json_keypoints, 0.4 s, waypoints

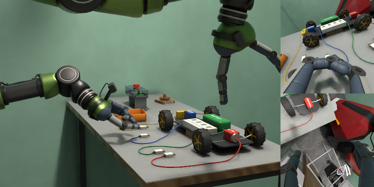R 810 -53 218, 45 8 -89, 89 -4 45, 126, tips 0 -75 146, 12 74 147, -12 74 147. L 564 254 51, 88 15 -45, 1 -95 -31, 2, tips 0 17 146, 12 22 98, -12 -24 147. Camera 494 -894 359, 7 98 -19, 100 -8 0
{"right": {"points": [756.2, -62.6, 324.7, 745.2, -49.8, 185.3, 875.6, -55.4, 251.0], "thumb": [0.0, -74.8, 145.6], "index": [11.5, 73.6, 146.7], "middle": [-11.5, 73.6, 146.7]}, "left": {"points": [458.2, 236.2, 105.8, 563.6, 244.2, 48.0, 563.5, 264.8, 54.6], "thumb": [0.0, 17.4, 145.8], "index": [11.5, 21.8, 97.5], "middle": [-11.5, -24.5, 146.8]}}

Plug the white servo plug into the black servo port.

{"right": {"points": [756.3, -62.5, 324.4, 745.3, -49.7, 184.9, 875.7, -55.3, 250.6]}, "left": {"points": [479.6, 244.2, 70.4, 585.0, 251.2, 12.3, 585.1, 271.7, 19.0], "thumb": [0.0, 17.1, 145.8], "index": [11.5, 21.2, 97.6], "middle": [-11.5, -24.8, 146.2]}}
